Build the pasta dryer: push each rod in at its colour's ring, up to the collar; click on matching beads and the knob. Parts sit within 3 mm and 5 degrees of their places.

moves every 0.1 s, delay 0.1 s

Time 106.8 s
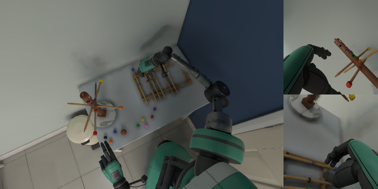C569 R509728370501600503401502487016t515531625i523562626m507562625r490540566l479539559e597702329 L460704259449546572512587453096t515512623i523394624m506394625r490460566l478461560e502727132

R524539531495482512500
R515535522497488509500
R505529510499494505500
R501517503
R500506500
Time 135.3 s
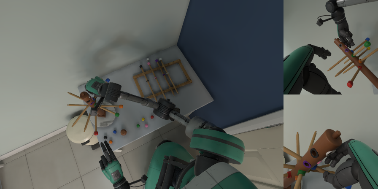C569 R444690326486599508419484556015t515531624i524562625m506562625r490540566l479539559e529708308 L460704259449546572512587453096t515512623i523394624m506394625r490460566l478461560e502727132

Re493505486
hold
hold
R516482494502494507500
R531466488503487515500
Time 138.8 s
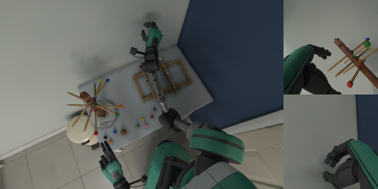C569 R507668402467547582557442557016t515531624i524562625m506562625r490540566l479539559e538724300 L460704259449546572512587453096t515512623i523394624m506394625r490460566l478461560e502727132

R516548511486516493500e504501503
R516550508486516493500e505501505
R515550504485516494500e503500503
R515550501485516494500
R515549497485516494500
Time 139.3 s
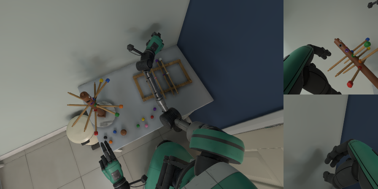C569 R516695407496570572568449553016t515531624i524562625m506562625r490540566l479539559e540725301 L460704259449546572512587453096t515512623i523394624m506394625r490460566l478461560e502727132

R514550493484515495500
R513550489484515495500
R513549486484516496500
R513547482483516497500
R513545479483516498500
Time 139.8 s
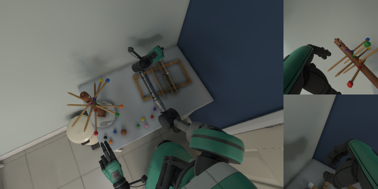C569 R525722402521586547578457545016t515531624i524562625m506562625r490540566l479539559e538724300 L460704259449546572512587453096t515512623i523394624m506394625r490460566l478461560e502727132

R513544475483516498500
R512542474483516499500
R511535483488511500500
R509527493494505500500
R506515498498502500500
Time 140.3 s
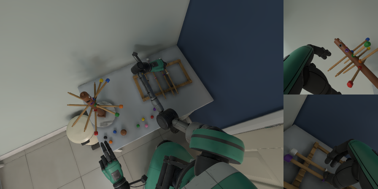C569 R531745389531594514588466534016t515531624i524562625m506562625r490540566l479539559e535723299 L460704259449546572512587453096t515512623i523394624m506394625r490460566l478461560e502727132

R502505500
hold
hold
hold
hold
R504511501
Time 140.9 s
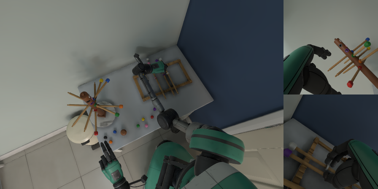C569 R533749389531594512588467533016t515531624i524562625m506562625r490540566l479539559e536723299 L460704259449546572512587453096t515512623i523394624m506394625r490460566l478461560e502727132

R508523502500499499500
R510528503
R509523503
R505513502
hold
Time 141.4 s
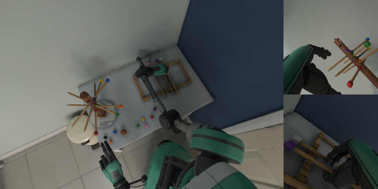C569 R537759390532594512588466534016t515531624i524562625m506562625r490540566l479539559e539725299 L460704259449546572512587453096t515512623i523394624m506394625r490460566l478461560e502727132

R500500500
hold
Rt500502500i500498500m500498500
Rt500504500i500496500m500496500
Rm500496500
Rt500504500i499496500m500496500
Rt500502500i499499500m500499500
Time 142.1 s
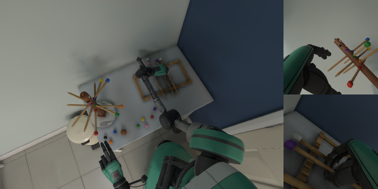C569 R537760390532594512588466534009t515534624i524558625m506559625r490540566l479539559e539725299 L460704259449546572512587453096t515512623i523394624m506394625r490460566l478461560e502727132

Rt501503499m500499499r500500499l500500499
Rr500500497l500500498
Rt501504499i500497499m500497499l500500497
Rt500503499r500500497
Rr499501498l500501498
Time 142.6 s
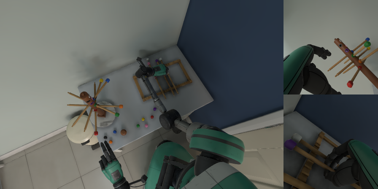C569 R537760390532594512588466534007t515536624i524558625m506558625r491540563l479539557e539725299 L460704259449546572512587453096t515512623i523394624m506394625r490460566l478461560e502727132

hold
Rt500504499m500499500r500501499l501499500
Rl501499500
hold
Rm500498499l501499500
hold
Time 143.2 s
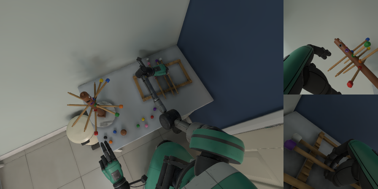C569 R537760390532594512588466534007t515535624i524557625m506557625r490541561l479539556e539725299 L460704259449546572512587453096t515512623i523394624m506394625r490460566l478461560e502727132

Rl501499499
hold
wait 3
R500496500
R500490500
R500478500
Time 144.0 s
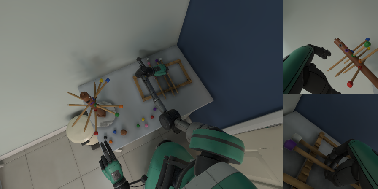C569 R537759390532594512588466534007t515535624i524557625m506557625r490541561l480538555e539725299 L460704259449546572512587453096t515512623i523394624m506394625r490460566l478461560e502727132

R500471500
R500478500
hold
hold
hold
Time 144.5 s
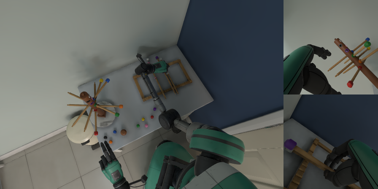C569 R537750390532594512588466534007t515535624i524557625m506557625r490541561l480538555e538725300 L460704259449546572512587453096t515512623i523394624m506394625r490460566l478461560e502727132

R507490505504494502500 L490495504502502501500
R514480510509487504500 L480491507505505502500
R516475512511485504500 L476489508507507503500
R514474513511485504500e530518495 L479491507507506504500
R511472513512485504500e536516501 L488494504504504503500
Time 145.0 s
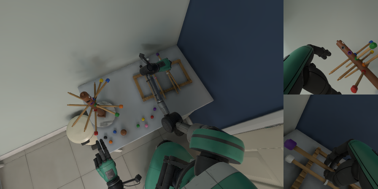C569 R541743394525593526584466543007t515535624i524557625m506557625r490541561l480538555e543730295 L454701261452541578507590457096t515512623i523394624m506394625r490460566l478461560e499726134

R509471512512485504500e530512499
R506469511512485505500e521508496 L500499499
R503467510512485505500e517507497
R499466509512486505500
R497466509513486504500
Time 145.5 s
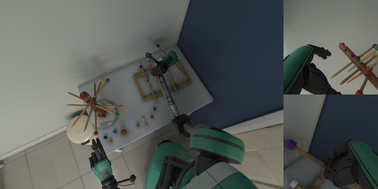C569 R544729401509587548574462556007t515535624i524557625m506557625r490541561l480538555e557736295 L451699262454537581503592460096t515512623i523394624m506394625r490460566l478461560e498726136

R493466507513486504500
R490465504513486504500
R486465501513486505500
R483465499513486504500 L500500500
R479466496513486504500
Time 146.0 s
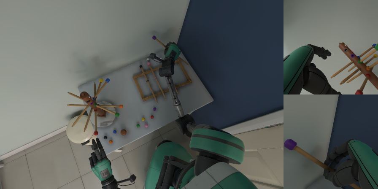C569 R539709405486572568560452564007t515535624i524557625m506557625r490541561l480538555e563737295 L451699262454537581503592460096t515512623i523394624m506394625r490460566l478461560e498726136

R476467493513486504500e510501502
R473468490514486503500e510501501
R471470486514486502500e509501500
R468472482513486503500e507501498
R467475479513486503500
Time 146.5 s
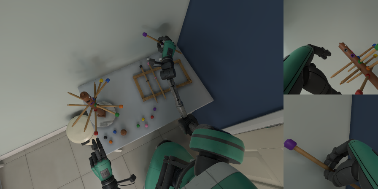C569 R525691401464553577546439564007t515535624i524557625m506557625r490541561l480538555e567738295 L451699263454537581504592460096t515512623i523394624m506394625r490460566l478461560e498726136

R466478476513485502500
R465481473513485501500
R465483469512485501500
R465486466512485501500e510503495
R466489464512484500500
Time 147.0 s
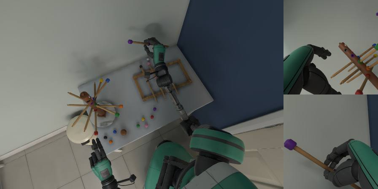C569 R505679388442534574532426559007t515535624i524557625m506557625r490541561l480538555e570739293 L451699263454537581504592460096t515512623i523394624m506394625r490460566l478461560e498726136

R468492463512484500500
R470495461512484500500
R471498459511484500500
R473500458510483500500
R475501458510483499500e518499501
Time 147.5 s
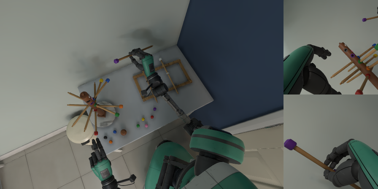C569 R488674367423520561516414548007t515535624i524557625m506557625r490541561l480538555e575740289 L451699263454537581504592460096t515512623i523394624m506394625r490460566l478461560e498726136

R478503458510483499500e520498503
R481505458510483499500e520498504
R484507458509482499500e520497505
R486508458509482498500
R488508458508482498500
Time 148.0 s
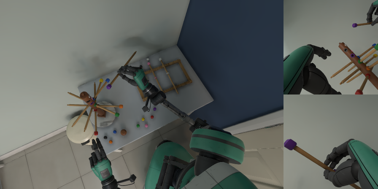C569 R475676344408512538502406535007t515535624i524557625m506557625r490541561l480538555e584740290 L451700262454537581504592460096t515512623i523394624m506394625r490460566l478461560e498726136

R491509459508482498500
R494509461508482498500
R495509462508482498500
R497509462507482497500
R499510464506481497500
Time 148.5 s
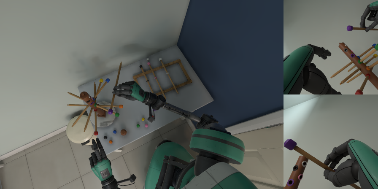C569 R470681321401512509490402519007t515535624i524557625m506557625r490541561l480538555e594736296 L451699262454537581504592460096t515512623i523394624m506394625r490460566l478461560e498726136

R502509465506481497500
R503509467506482497500
R505508468506481497500
R506508469505481497500
R507507471505481497500e503483519
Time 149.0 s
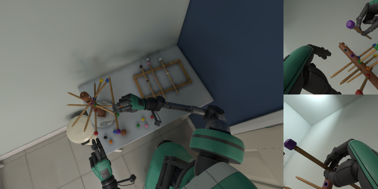C569 R471686302404518477481402502007t515535624i524557625m506557625r490541561l480538555e600727307 L451699262454537581504592460096t515512623i523394624m506394625r490460566l478461560e498726136

R508506472505482496500e501483519
R509506473505481496500e499481521
R510506474504481496500
R511504476504481496500
R510504479504482496500
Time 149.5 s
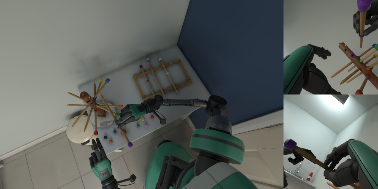C569 R476690286419527449476404487007t515535624i524557625m506557625r490541561l480538555e601717317 L451699262454537581504592460096t515512623i523394624m506394625r490460566l478461560e498726136

R503502489503486497500
R495501500502491498500
R494501503
R497500502500499499500
hold
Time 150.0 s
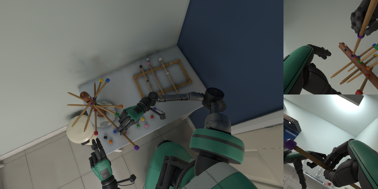C569 R477692280432534434476406477007t515535624i524557625m506557625r490541561l480538555e595711324 L451699263454537581504592460096t515512623i523394624m506394625r490460566l478461560e498726136

hold
R499499501
R498498502
R496498504
R494499506
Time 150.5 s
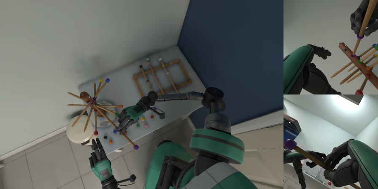C569 R476691281433534434475406477007t515535624i524557625m506557625r490541561l480538555e595711325 L451699262454537581504592460096t515512623i523394624m506394625r490460566l478461560e498726136

R492500507
R492500507
R492500508
R493500507
R495500505
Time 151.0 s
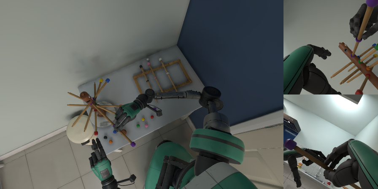C569 R473691284433534434475406477007t515535624i524557625m506557625r490541561l480538555e591711326 L451699263454537581504592460096t515512623i523394624m506394625r490460566l478461560e498726136

hold
hold
hold
R491500508
R482500517
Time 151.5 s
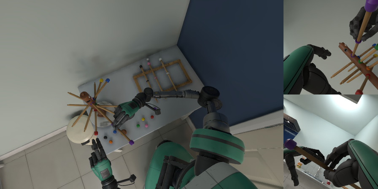C569 R471691286433534434475406477007t515535624i524557625m506557625r490541561l480538555e590711326 L451699262454537581504592460096t515512623i523394624m506394625r490460566l478461560e498726136

R477500521
R477500521
R478500521
R478500521
R478500521
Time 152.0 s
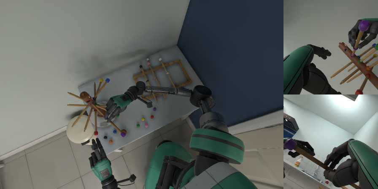C569 R460691296433534434475406477007t515535624i524557625m506557625r490541561l480538555e578711328 L451699263454537581504592460096t515512623i523394624m506394625r490460566l478461560e498726136

R478500521
R478500521
R478500520
R481500517
R486500513
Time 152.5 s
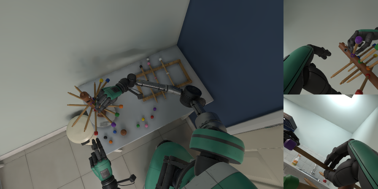C569 R449691307433534434475406477007t515535624i524557625m506557625r490541561l480538555e564710327 L451699263454537581504592460096t515512623i523394624m506394625r490460566l478461560e498726136

R493499507
R498499503
hold
hold
Rt500503499
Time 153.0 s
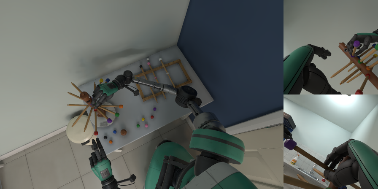C569 R445691311433534434475406477007t515535624i524557625m506557625r490541561l480538555e559709327 L451699263454537581504592460096t515512623i523394624m506394625r490460566l478461560e498726136

Rt500501500i500499500m500499500
Rt500499500i500501500m500501500
Rt500499500i500502500m500502500
Rt500498500i500503500m500502500
Rt500498500m500503500
Rm500502500
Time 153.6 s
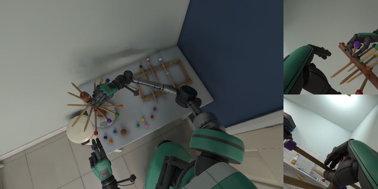C569 R445691311432534434475406477010t515534624i524558625m506559625r490541561l480538555e560709327 L451699263454537581504592460096t515512623i523394624m506394625r490460566l478461560e498726136

Ri500502500m500502500r500500501l500500501
Rm500502500r500500502l500501503
hold
Rr500500502l500501503
Rt500499500r499500502
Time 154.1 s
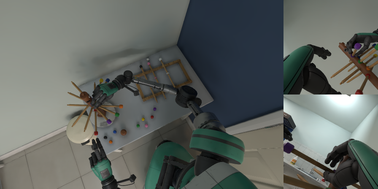C569 R445691311432534434475406477015t515532624i524562625m506562625r490541563l479539557e560709327 L451699263454537581504592460096t515512623i523394624m506394625r490460566l478461560e498726136

hold
R501499501t501500500r500499502l500500501
R508497505m500499500
R516496511501500499500
R524501520505503494500
R530507527508505489500
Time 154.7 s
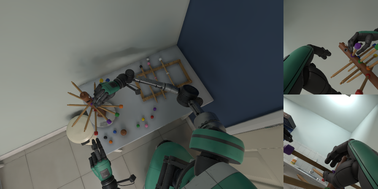C569 R448691313433534435475406477015t515532624i524562625m506562625r490540566l479539560e563708328 L451699262454537581504592460096t515512623i523394624m506394625r490460566l478461560e498726136

R533514531510507484500
R534518532512507482500e541467514
R534520531512507481500
R533521530512507481500
R533522530511506482500
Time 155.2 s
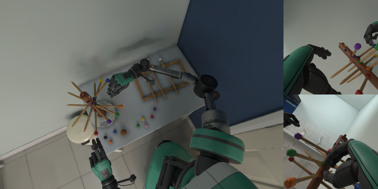C569 R465699329439563451447422466015t515532624i524562625m506561625r490540566l479539560e583693336 L451699263454537581503592460096t515512623i523394624m506394625r490460566l478461560e498726136

R533522530511506482500
R533523530511505482500
R533524529510505483500
R532525530510504483500
R532524531510504483500
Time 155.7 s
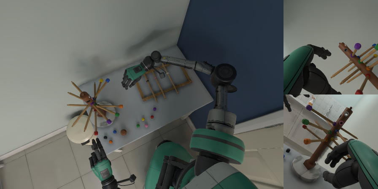C569 R483713346459587472422451461015t515532624i524562625m506561625r490540566l479539560e594669337 L451699262454537581504592460096t515512623i523394624m506394625r490460566l478461560e498726136

R531525531510504483500
R531526531510504484500
R530526531509503485500
R530525532509502485500
R529526532509502485500
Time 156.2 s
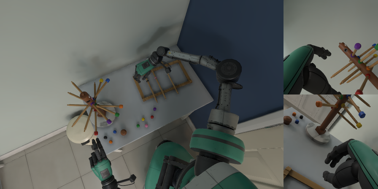C569 R501727363485598490410483461015t515532624i524562625m506561625r490540566l479539560e594659336 L451699262454537581504592460096t515512623i523394624m506394625r490460566l478461560e498726136

R528527532509502485500
R528527533509502486500
R527527532508502487500
R519525522506501492500
R511523511503500496500
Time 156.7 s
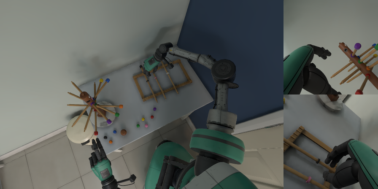C569 R517741381511599505407512464015t515532624i524562625m506561625r490540566l479539560e590663338 L451699263454537581504592460096t515512623i523394624m506394625r490460566l478461560e498726136

R504514504
R501505501
hold
hold
hold
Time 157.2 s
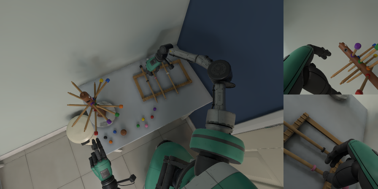C569 R520748384515599507408516464015t515532624i524562625m506561625r490540566l479539560e588664338 L451699262454537581504592460096t515512623i523394624m506394625r490460566l478461560e498726136

hold
hold
R499499499
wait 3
R503513501
R505526502
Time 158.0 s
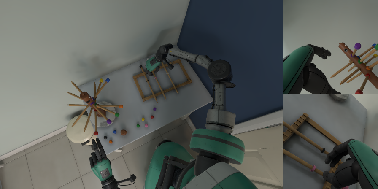C569 R519748384515599507408516464015t515532624i524562625m506561625r490540566l479539560e588664338 L451699263454537581504592460096t515512623i523394624m506394625r490460566l478461560e498726136

R506530503500500499500
R504525502
R502515501
hold
hold
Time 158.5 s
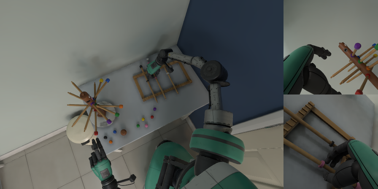C569 R521760385516598507408517464015t515532624i524562625m506561625r490540566l479539560e582666339 L451699263454537581504592460096t515512623i523394624m506394625r490460566l478461560e498726136

hold
Rt500502500i500498500m500498500
Rt500504500i500496500m500495500
Ri500496500
Rt499504500i500496500
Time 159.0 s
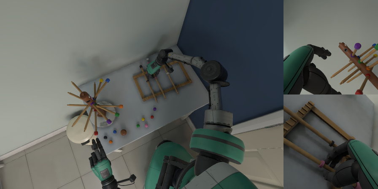C569 R521760385515599508408517464009t516534624i524559625m506558625r490540566l479539560e582666339 L451699263454537581504592460096t515512623i523394624m506394625r490460566l478461560e498726136

Rt500501499i499500499m500499499
Rt500503499i499499499m500499499r500500498l500501498
Rt500504499i499498500m500497499r500500497l500500497
Ri500498500
Rr500500497l500500498
